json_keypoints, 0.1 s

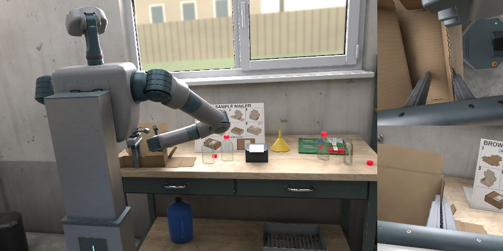R 580 -94 106, 95 5 -30, 5 -100 -1, 2. L 472 51 15, 0 -5 -100, -100 -6 0, 49. Base. Camera -1142 -631 690, 94 22 -26, 21 -98 -8
{"right": {"points": [465.8, -99.3, 141.4, 579.6, -82.7, 105.6, 580.7, -104.8, 105.4]}, "left": {"points": [471.9, 56.3, 134.8, 438.1, 48.7, 14.9, 506.7, 52.7, 15.0]}, "base": [0.0, 0.0, 0.000]}

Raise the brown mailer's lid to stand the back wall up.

{"right": {"points": [465.2, -98.8, 133.8, 578.5, -82.4, 96.5, 579.6, -102.4, 96.5]}, "left": {"points": [473.3, 58.2, 124.3, 436.2, 49.7, 5.4, 504.8, 53.6, 3.6]}, "base": [0.1, 0.0, 0.000]}
